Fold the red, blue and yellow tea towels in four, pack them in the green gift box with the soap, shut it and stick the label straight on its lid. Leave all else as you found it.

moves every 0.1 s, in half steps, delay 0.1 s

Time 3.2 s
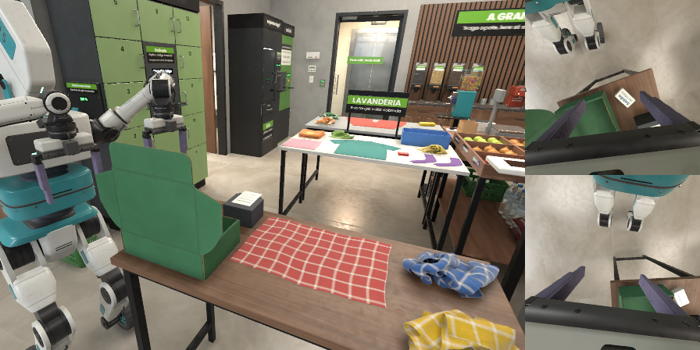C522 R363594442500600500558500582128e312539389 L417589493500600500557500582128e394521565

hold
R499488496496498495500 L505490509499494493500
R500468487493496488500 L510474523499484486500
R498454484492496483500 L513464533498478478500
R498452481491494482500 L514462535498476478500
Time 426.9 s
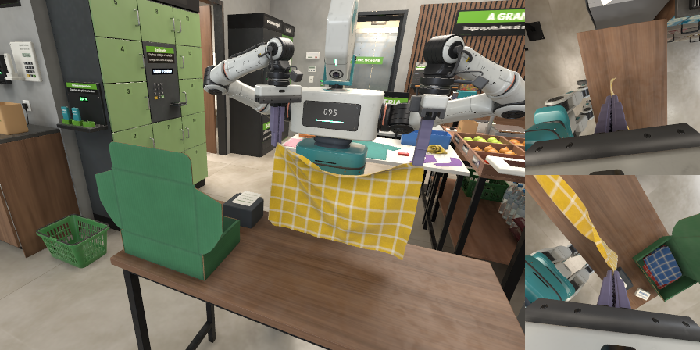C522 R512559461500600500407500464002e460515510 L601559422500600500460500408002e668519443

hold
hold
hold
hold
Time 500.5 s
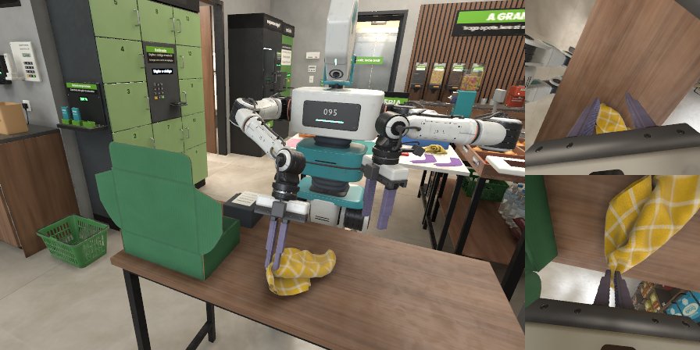C522 R508620395485593465594503467010e486538484 L579602423500600500524500403060e653540431

R488498517503496500500e483490508 L469524519502510503496
R489500519506496501500e488488507 L469526519502510503500
R489500519506496501500 L469526519500510503500
R488502520504496499500 L469528519500510503500
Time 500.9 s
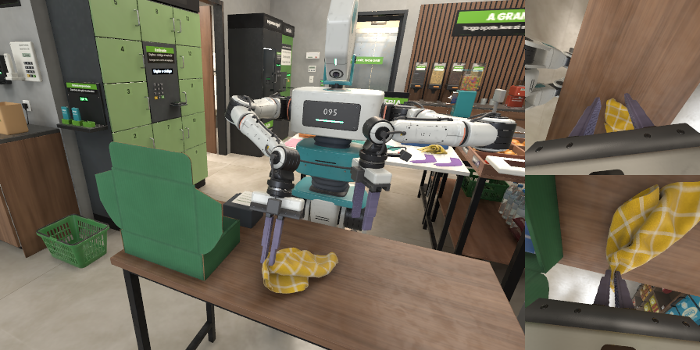C522 R505620399486594468595504470010e481537486 L571607428499600501513501401056e646541429

R488498520504496499500 L468526517501512504496
R489500519504496499500 L469526519502512503500
R489500519503496500500 L469526519501510502500
R489500519503496500500 L469528519500510503500
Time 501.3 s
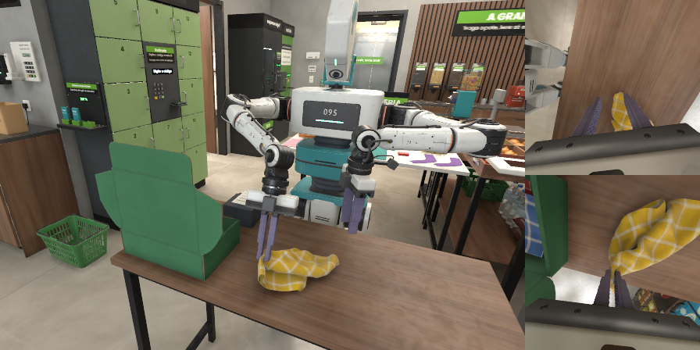C522 R503620403487594470596504473010e478536488 L565612432497600502506502400052e642543428

R488500517506496501500 L471526518501510504500
R493500511 L483514511
L495504504500502500497
hold
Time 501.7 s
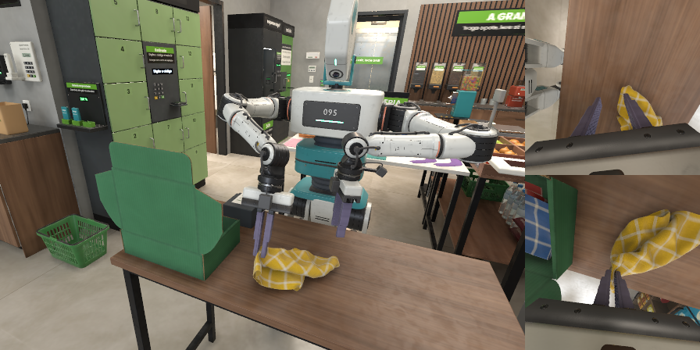C522 R500620406487595472597506475010e475535489 L559617436495600503499503400052e637546427

hold
hold
hold
hold
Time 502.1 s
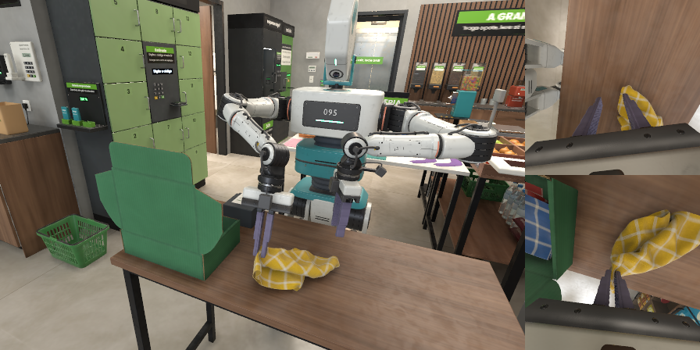C522 R500620406487595472597506475010e475535489 L559617436496600503499503400049e637546427

hold
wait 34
L497514487499512498497
L496530475498522497500
L497536470498526497500
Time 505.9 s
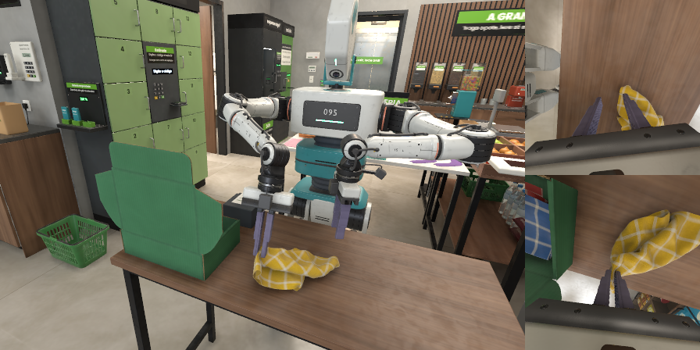C522 R500620406487595472597506475010e476535489 L559620433497600502491502400049e636547427

L497534470496528498500
L495534471496528498500
L495532471496524498494
L496530482499516498500
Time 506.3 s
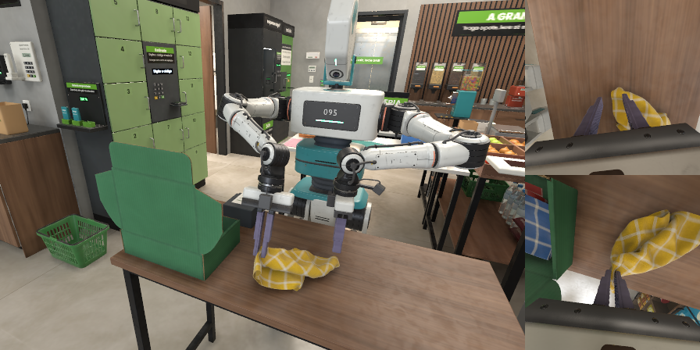C522 R500620406487595472597506475010e476535489 L558628426499600501470500404040e633550427

L499528496499508498500
L500526500497506500500
L500526500498504501500
L500528500500504500500
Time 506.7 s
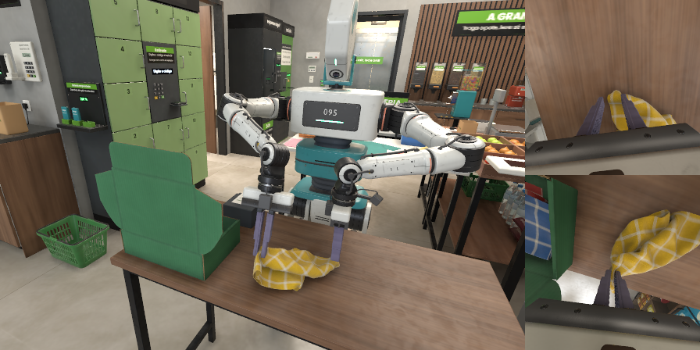C522 R500620406487595472597506475010e476535489 L558633426500600500465500406040e632552427

L500526500500504500500
L500514500
hold
hold
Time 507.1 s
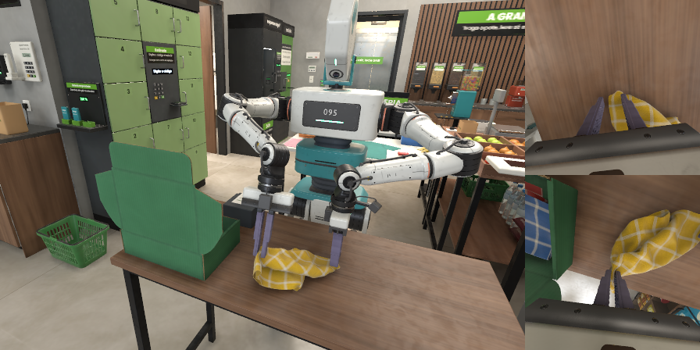C522 R500620406487595472597506475010e476535489 L558638426500600500464500407040e631555428

L500500500
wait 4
L500502500
L500504500
L500506500
L500506500
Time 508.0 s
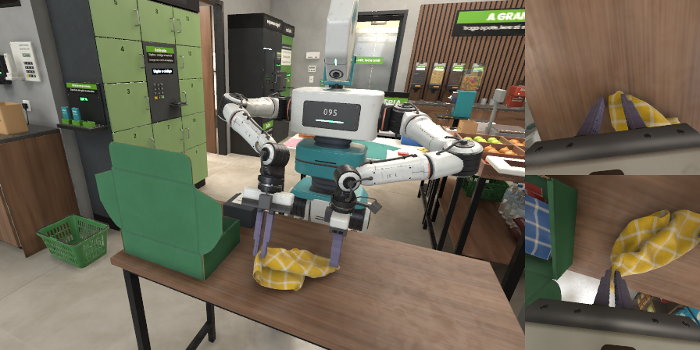C522 R500620406487595472597506475010e476535489 L558638426500600500464500407040e632555428

L500504500
L500502500
L500502500
L500504500
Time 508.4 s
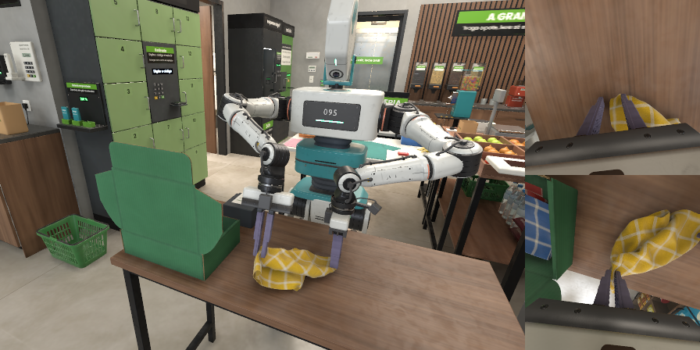C522 R500620406487595472597506475010e476535489 L558639426500600500464500407040e631556428

hold
L501502502500500500494
L501504502
hold
